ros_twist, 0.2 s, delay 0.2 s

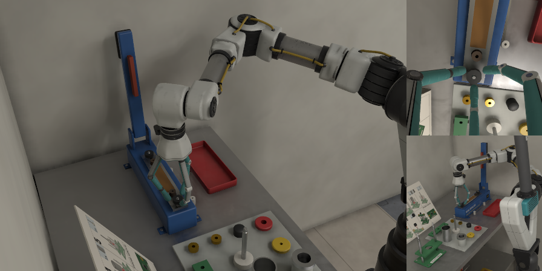R 608 -279 100, -1 0 -100, -93 38 1, 33, tips 0 -23 199, 20 12 200, -20 11 200. Base. Camera 916 564 918, -34 -75 -57, -91 42 -1

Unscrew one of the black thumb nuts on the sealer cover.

twist: {linear: {x: -0.003, y: 0.001, z: -0.002}, angular: {x: -0.04, y: 0.02, z: -2.00}}
gripper: {position: 0.033}
thumb: {thumb_x: 0.000, thumb_y: 0.000, thumb_z: 0.000}
index: {index_x: 0.000, index_y: 0.000, index_z: 0.000}
middle: {middle_x: 0.000, middle_y: 0.000, middle_z: 0.000}
cmd_vel: {linear: {x: 0.000, y: 0.000}, angular: {z: 0.00}}
